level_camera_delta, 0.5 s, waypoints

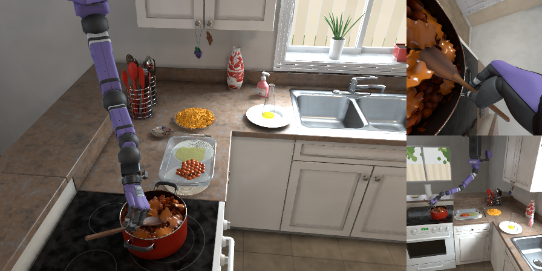R -240 881 779, -36 81 -46, 73 -6 -68, 5, tips 14 36 122, 22 55 121, 5 57 123, -12 58 119, -28 55 107. Base. Camera 1032, 0 55 83, 100 0 0

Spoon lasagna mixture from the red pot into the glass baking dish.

R507510509501500499495t507536479i498482493m499488494r500495498l500500500
